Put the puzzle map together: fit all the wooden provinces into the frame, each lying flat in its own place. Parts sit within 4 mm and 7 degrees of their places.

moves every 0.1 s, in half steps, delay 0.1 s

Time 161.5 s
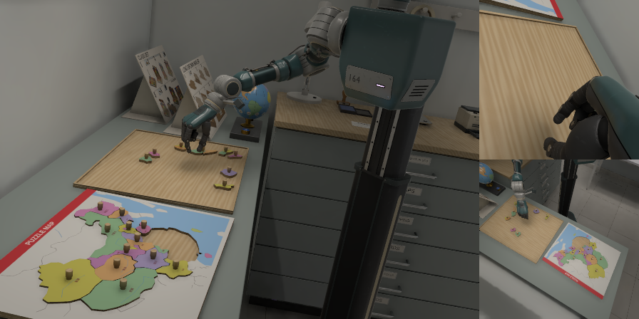C520 R481624606500600500422500438010t515529624i515565625m507543574r490540566l479539559e569548652

R551500595501460497500e566536475
R558498604499456498500e560558463
R563500608499452498500e539566458
R563502606499454498500e513562462
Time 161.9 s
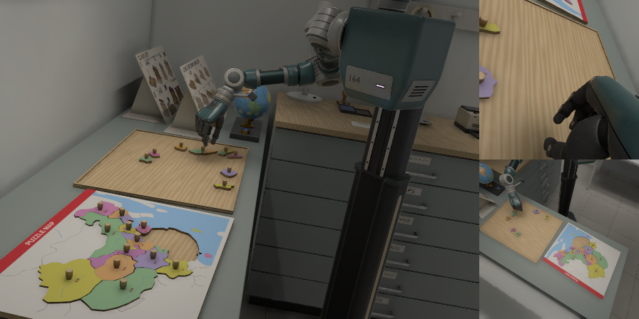C520 R492624628500600501444501417010t515529624i515565625m507543574r490540566l479539559e582558645

R555506594499458498500e493554471
R545510578499466498500e480544477
R531514553501476497500e476534482
R519516528503484497500e479526488
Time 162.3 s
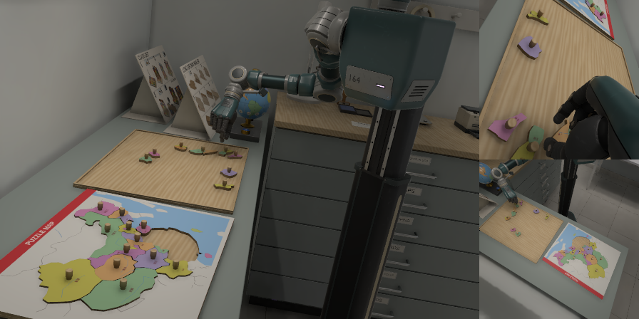C520 R502626646500600499466499406010t515529624i515565625m507543574r490540566l479539559e581567639

R509510510e484516495
hold
hold
R499500496
R499500496500500500500
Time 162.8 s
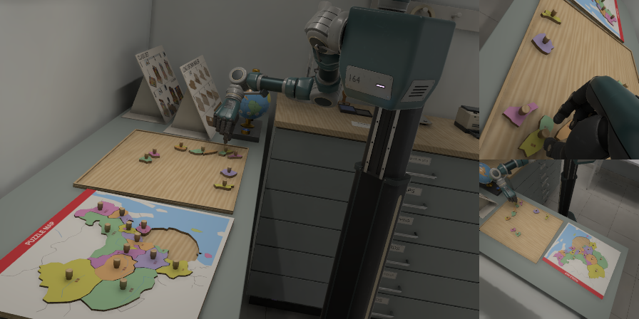C520 R503627648501600501469501405010t515529624i515565625m507543574r490540566l479539559e580569638

hold
R499506496
R498516494498500501500
R498526494
R499530496t500499500
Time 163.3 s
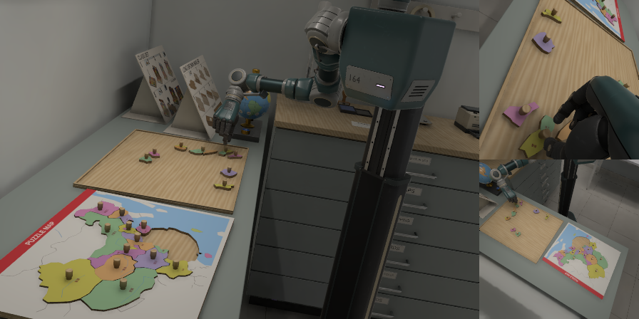C520 R503630647500600500469500405010t515529624i515565625m507543574r490540566l479539559e579571637

R499526498t500504500i500495500
R499516496
R499506496i501495500
Rt500503500i501495500
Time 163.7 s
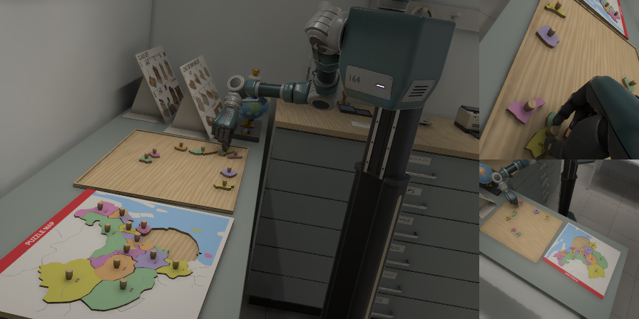C520 R503634647500600500469500405005t515532624i516560626m507543574r490540566l479539559e578572637

Rt500503500i501495500
Rt500499500i500497500
Rt500503499i500496498r500500499
Rt501506498i501493497m500500497r500500497l500500497
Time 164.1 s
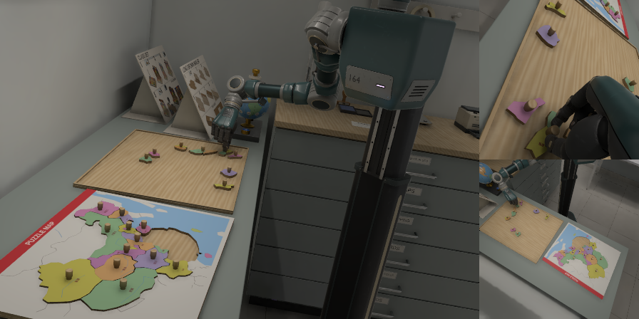C520 R503634647500600500469500405003t515532624i516558626m507543574r490540566l479539559e578572637

Rt501508498i501494498l501500497
R499500496i501494498m500500497r500500497
Rm500500497r500500497l501501497
Rt500507498m500500497
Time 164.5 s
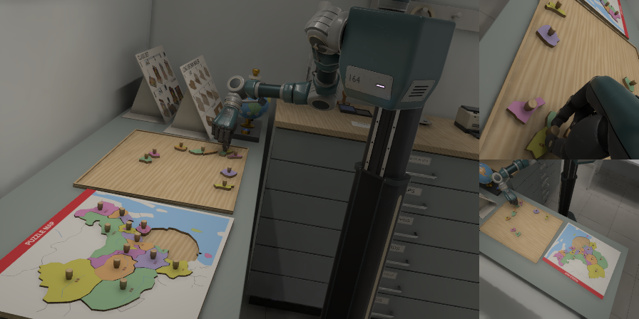C520 R503635647500600500469500405002t515533624i516557625m507543570r490540562l479539556e578572637

Rm500500497r500500497l500500498
Rm500500497r500501497l500501498
R499496496
R499488496
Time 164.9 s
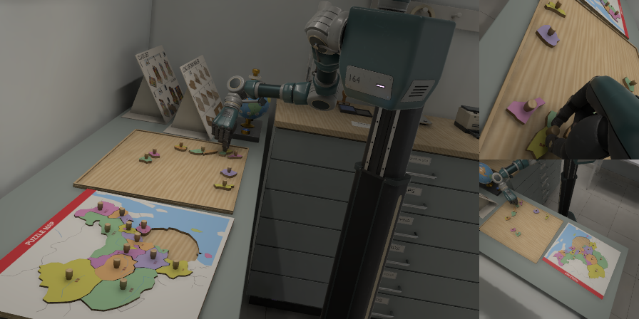C520 R503635647500600500469500405002t515534624i516557625m507543567r490541559l479540553e578572637

R499478498m500501498r500501499l500501499
R499464498
R498456494
R492460482500504500500
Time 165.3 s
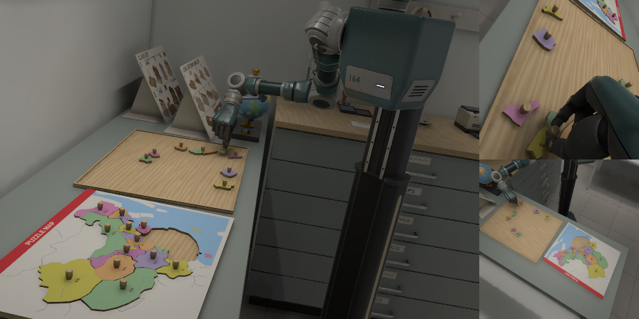C520 R502629647500600500469500405002t515534624i516557625m507544565r490542558l478541552e579570638

R480468464500510500500
R465482435500518500500
R451494411500524500500t501505499i500496499m500500501l500500501
R441500391500530500500t501504499i500497499m500500502r500500501l501499501
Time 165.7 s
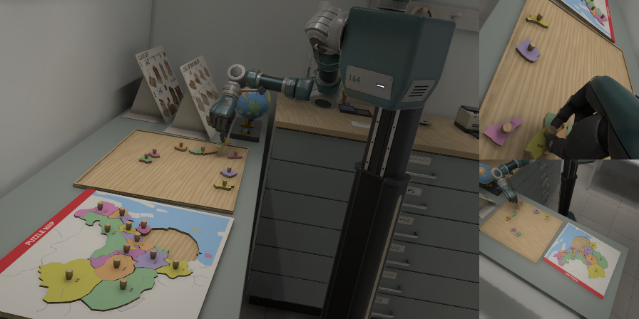C520 R497623637500600500460500408002t515534624i516557625m507545565r490542558l478541552e580573635

R437500379500534500500r500500502l501499502
R438500375500534500500m500499502
R440500376501534502500i501495499
R447500376501536502500t501505499
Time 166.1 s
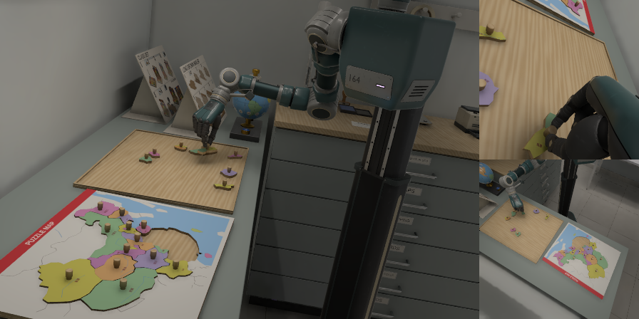C520 R484623612501600500440500420002t515534624i516558625m507544567r490542560l479541554e576582628

R453500376500536500500i501494499e468552443
R457500377500536500500t501507499i501493498m500501499r500500499l500500499e466554431
R464500379500536500500t500506499m500501498e465552423
R473500379500534500500i501495498m500500499e469550415
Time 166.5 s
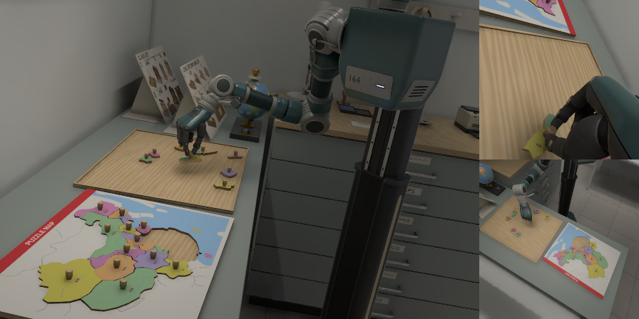C520 R474623585500600500421500439002t516534624i516557626m507544567r490542559l479541554e569593614

R479500379500534500500t500505498e468538426
R484500381500536500500i500496499m500500501r500500501l500500501e466524446
R491500383501536502500t500504499e464518453
R499500383501534502500m499500501e458514461
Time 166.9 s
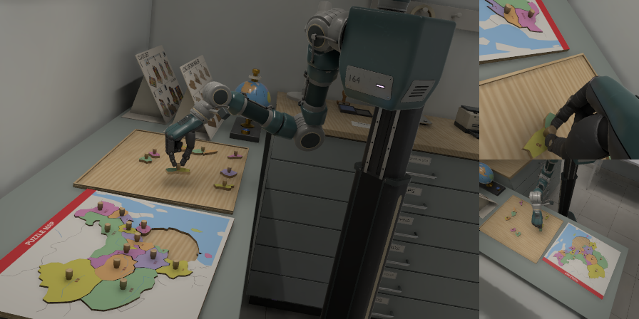C520 R469623559501600499408501461002t515534624i516558626m507544566r490541559l478541554e562600600

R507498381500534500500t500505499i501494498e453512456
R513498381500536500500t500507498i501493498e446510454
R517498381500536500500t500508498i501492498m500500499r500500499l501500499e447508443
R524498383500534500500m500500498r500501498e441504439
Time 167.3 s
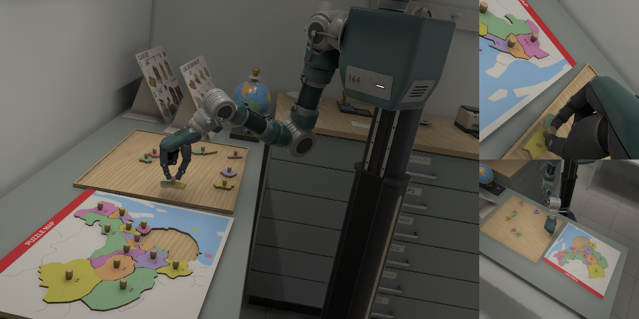C520 R471623533501600499401501486001t515534624i516557626m506544567r490541560l478541554e551602589

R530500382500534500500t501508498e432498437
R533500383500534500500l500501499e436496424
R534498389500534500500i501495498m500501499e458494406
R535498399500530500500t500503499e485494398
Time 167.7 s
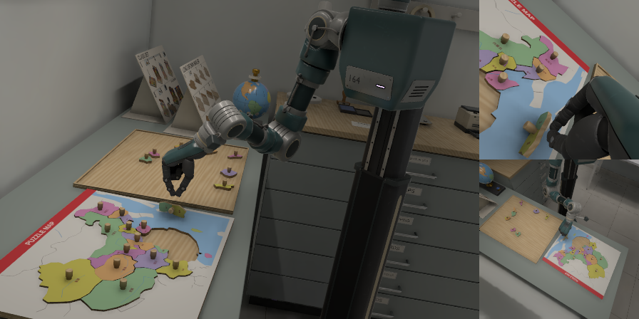C520 R477623508501600499401501512000t516539623i517551625m506544565r490542558l479541553e539601572

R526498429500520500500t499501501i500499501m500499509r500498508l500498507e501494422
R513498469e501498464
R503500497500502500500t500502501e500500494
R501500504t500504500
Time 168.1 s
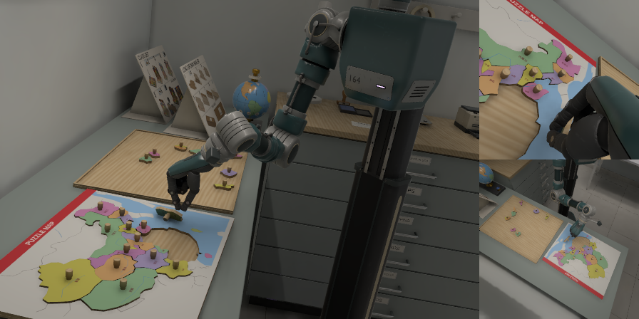C520 R481623496501600500403501524000t515539624i517552626m506543573r490540565l479539559e539601562

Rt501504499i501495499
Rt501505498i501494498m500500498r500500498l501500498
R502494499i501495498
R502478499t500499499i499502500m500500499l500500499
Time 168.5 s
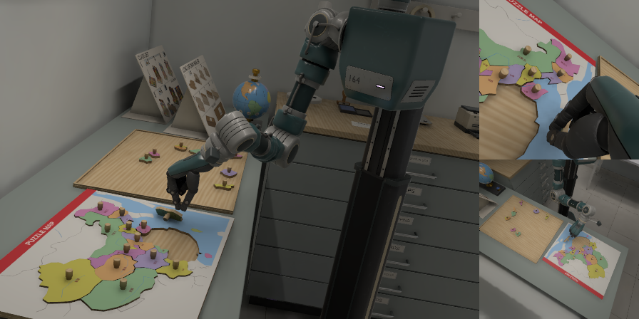C520 R480623496501600500403501524000t515539624i517551625m506543573r490540565l479539559e539601562

R502454499t500493500i499510501m500500501r500500501l500500501
R504424499t500490500i498513500m500500502r500500502l500500502
R502400499
R502394499t500495500e480484450
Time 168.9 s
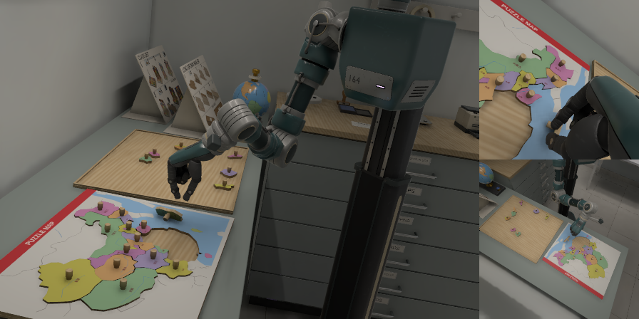C520 R480611496501600499403501524005t515532624i516560626m506543574r490540566l479539559e535599557

R504408499e516488430
R506438498e534492433
R506466498i500501500e526494456
R503486501e511496482
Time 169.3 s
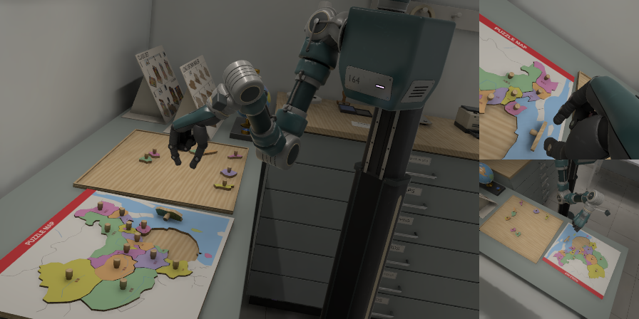C520 R481594496501600499403501524009t515529624i515564625m506543574r490540566l479539560e539597545

hold
hold
hold
hold
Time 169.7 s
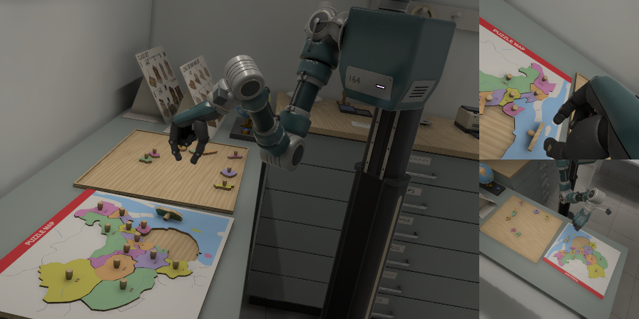C520 R480593496501600500403501524010t515529624i515564625m506543574r490540566l479539560e540597544

hold
R504500501
hold
R504498501
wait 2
R500506500504500499500
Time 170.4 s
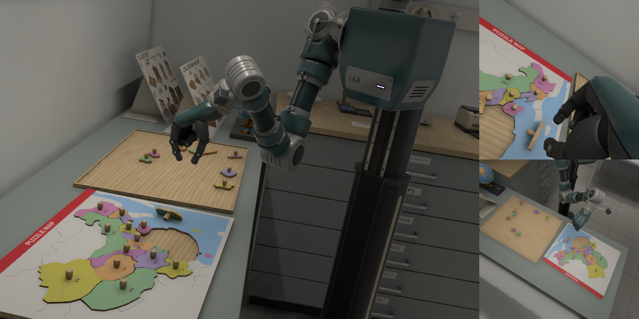C520 R481593496501600500403501524010t515529624i515564625m506543574r490540566l479539560e540597545

R497514499510502497500
R493526498517502495500e500494487
R489538499525502492500e499494484
R485548498531502492500e491492484
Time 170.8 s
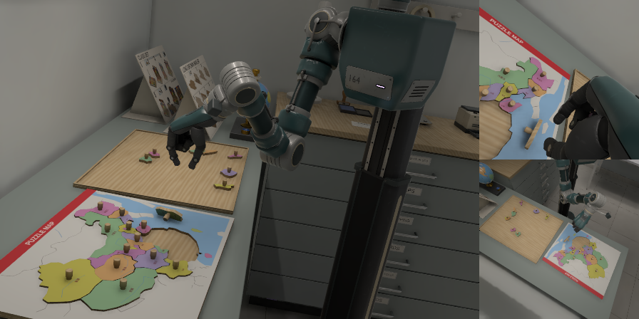C520 R479599497505599512403502525010t515529624i515564625m506543574r490540566l479539560e540596542

R481554500533502492500e484490484
R481556500535502491500
R481556500535502491500
R480558498535502491500
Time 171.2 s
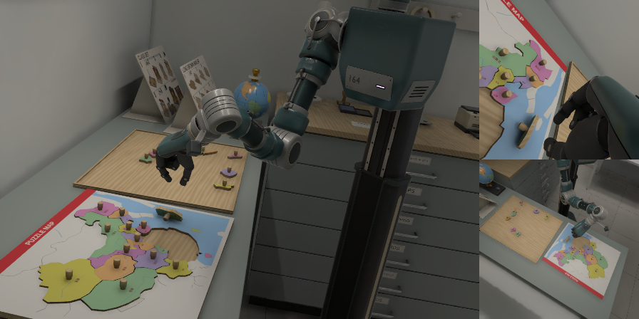C520 R474611498512592537404501528010t515529624i515564625m506543574r490540566l479539560e536593539

R480558498532502490500
R483552499529502491500e466476479
R487542500525502494500e464476484
R492528502518502497500e471480488
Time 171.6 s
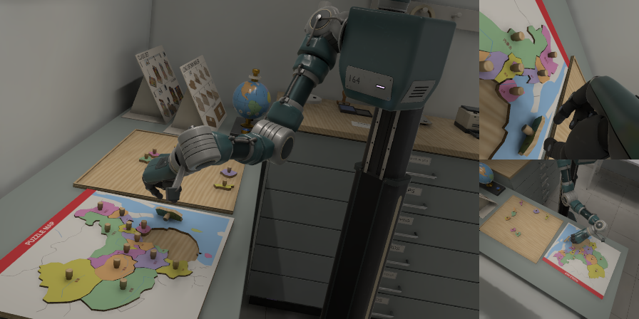C520 R470622498518580557404501530010t515529624i515564625m506543574r490540566l479539560e529588534

R496516501510502497500e482486491
R501506502504500499500
hold
hold
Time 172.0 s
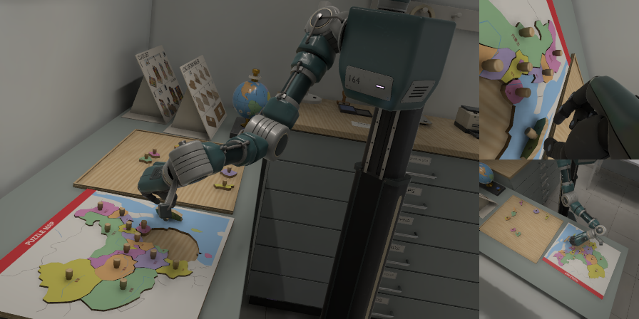C520 R470624498520577561405501530010t515529624i515564625m506543574r490540566l479539560e527587534

R502520506501500502500e494502508
R502540514e491504518
R504542520501500502500e491508524
R508534520e498510521
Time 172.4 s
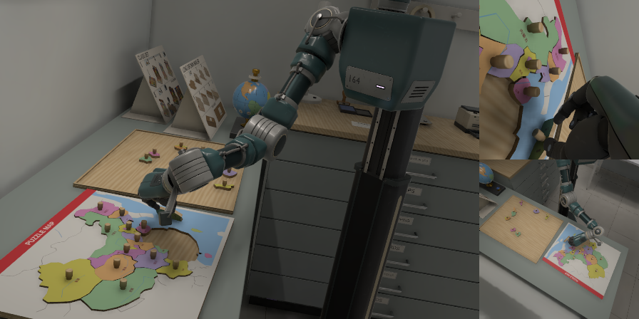C520 R470631501519577561405500530010t515529624i515564625m506543574r490540566l479539560e525588537

R510526518e503510516
R508518512t500502500i500498500
R504510507t500505500i500496500
R504506505i500496500
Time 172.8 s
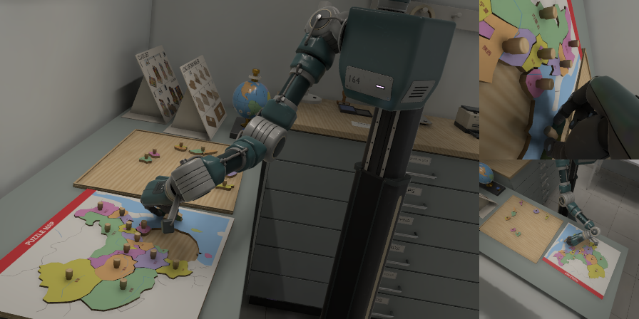C520 R471635504519577561405500530007t515531624i515562625m506543574r490540566l479539560e526590540

Rt500504500i501495500
Rt500504500i501495500
Rt500504500i501495500
Rt500501499i500498499
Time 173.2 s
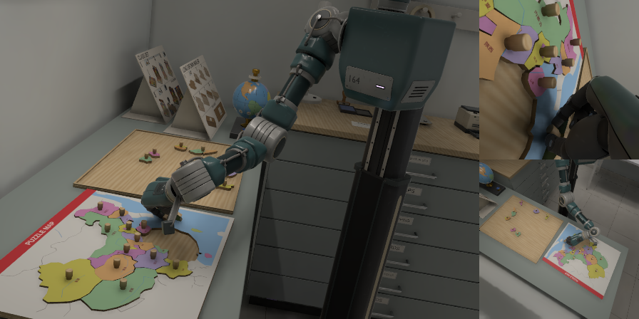C520 R471636504519577561405500530001t515534625i516559626m506543574r490540566l479539560e526590540

Rt501505498i501494498m500500498r500500498l500500498
R503494501t501507497i501493497m500500497r500500497
R503490501m500500497l501500497
R502484499t500507498m500500497r500500497
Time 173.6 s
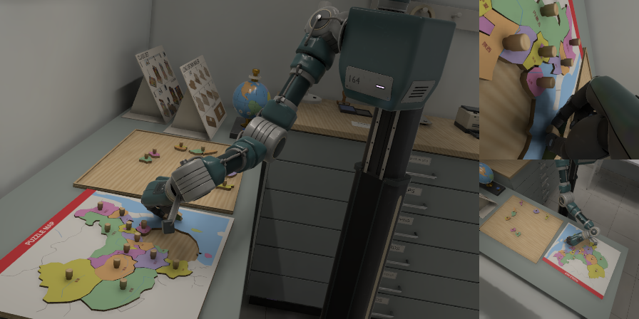C520 R471635504519577561405500530001t515535624i516557625m506543572r490540564l479539558e526590540

R504480499m500500497r500500497l501500498
R502484499496500501500m500500497l500500498
R503492501490500503500m500500497r500500497l500500498
R504494505483500505500
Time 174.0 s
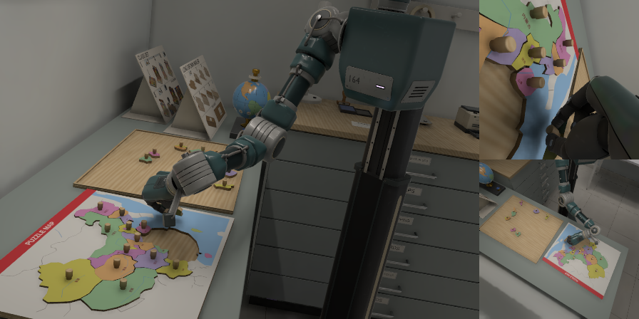C520 R471632504518579558405500530001t515535624i516557625m506544568r491540560l479539555e527591542

R506494505478500509500m500500497l500501498
R504494507472500511500r499501498
R504492507466500511500
R504492507466500511500
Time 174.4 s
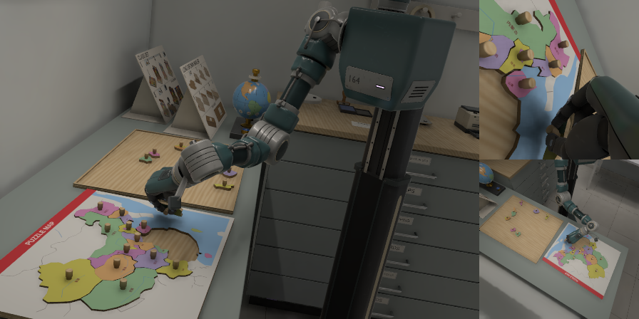C520 R471631505512591540405500530001t515535624i516557625m506544565r490541558l479540553e531596550

R504492507466500513500
R504492507466500513500t501507498m500501499r500502499l500501499
R504492507466500511500
R504494507466500511500e526514549
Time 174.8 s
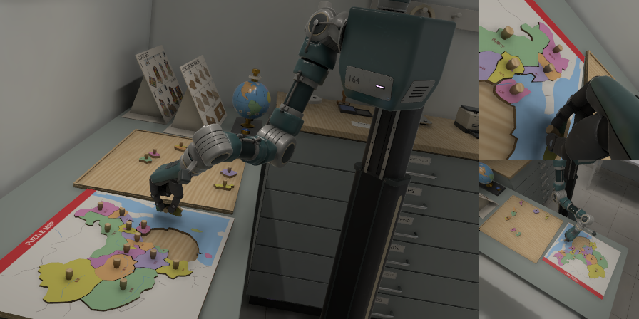C520 R471630505504599515405499530001t515535624i516557625m506545565r490542557l478541552e537600560

R505494509466500513500e516510558
R505494509466500513500e508506567
R504496507466500513500e503502570
R504500507466500513500e505500570
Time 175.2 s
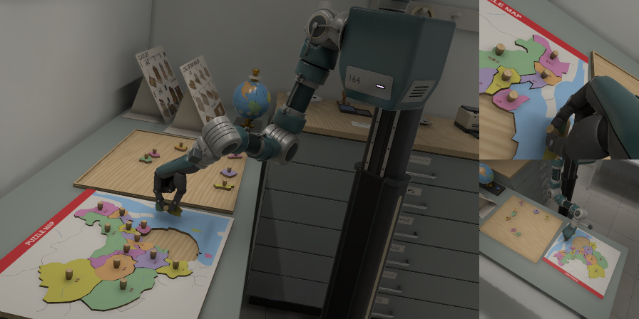C520 R472629506495599490405499530001t515535624i516557625m506545564r490543557l478541552e540602573

R504502507466500511500e516500564
R504502507464500511500e529502558
R504502507464500511500
R504502507466500513500
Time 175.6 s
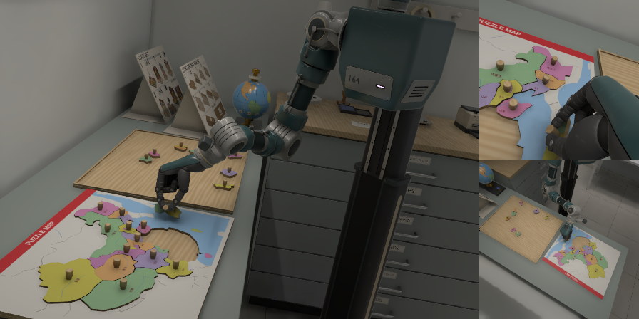C520 R472629506488593464405499531001t515535624i516557625m506545564r490543557l478541552e545602586

R504502507466500513500
R504504507466500513500
R504504507466500513500
R504504507466500513500
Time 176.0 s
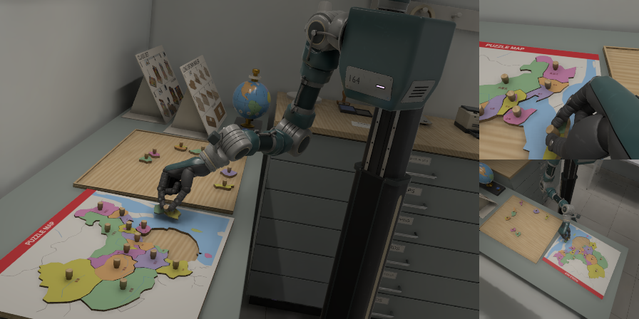C520 R472629507480579442405499531001t515535624i516557625m506545564r490543557l478541552e554601595

R504506505466500511500
R504504505468500510500
R506504505473500508500
R505504503481500506500
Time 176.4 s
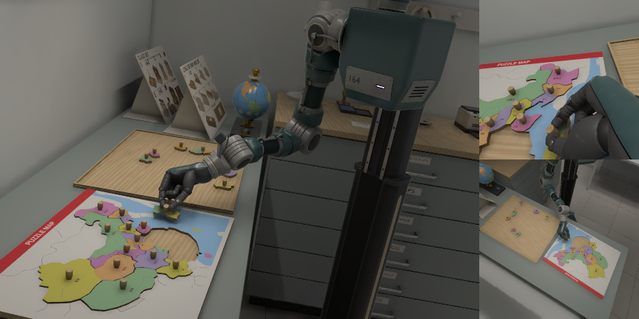C520 R472629508475562426405499531001t515535624i516557625m506545564r490543557l478541552e562600599

R503502501489500505500
hold
hold
Rt502507498
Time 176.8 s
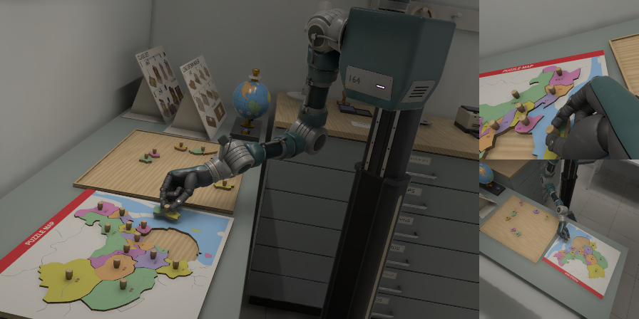C520 R472630508474558423405499531001t515535624i516557625m506545564r490543557l478541552e565600598

hold
R502500499
R502504499e495498504
R502510499
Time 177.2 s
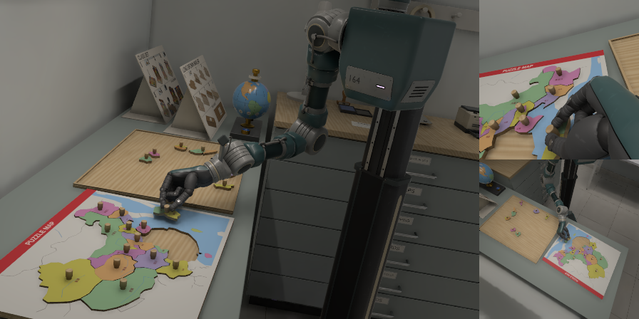C520 R472630508474558423405499531001t516535624i516557625m506545564r490543557l478541552e564600599

R502510499500500500500
R501508497
R502504499
R502502499t501505499i500496499
